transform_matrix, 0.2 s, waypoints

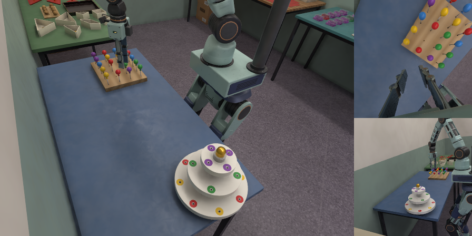R 378 -235 175, 0 1 -100, -65 -76 0, 40. Base. Camera 648 637 701, -40 -59 -70, -86 51 7
matrix: 0.758 -0.653 -0.002 0.378 -0.653 -0.758 0.008 -0.235 -0.007 -0.004 -1.000 0.175; gripper: 0.040
base: 0.000 0.000 0.000

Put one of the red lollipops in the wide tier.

matrix: 0.746 -0.666 -0.001 0.382 -0.666 -0.746 -0.001 -0.287 0.000 0.001 -1.000 0.164
